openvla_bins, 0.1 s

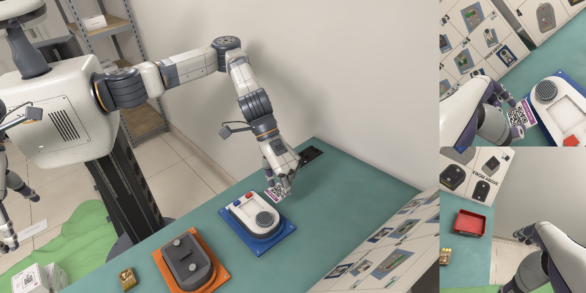R -381 141 539, 17 79 59, 15 57 -81, 96, tips 15 -12 123, 21 106 124, 4 106 125, -13 107 122, -28 104 102. L 151 108 722, 14 80 59, -47 -47 75, 20, tips 16 -22 124, 16 -69 125, 7 -45 63, -11 -43 56, -22 -42 51. Base. Camera 631, -17 -79 -59

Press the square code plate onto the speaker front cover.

128 128 128 128 128 128 255 128 128 128 128 128 128 128 128 128 128 128 128 128 128 128 123 129 128 132 149 145 14 128 128 128 128 128 128 128 128 128 128 128 128 128 128 128 128 128 128
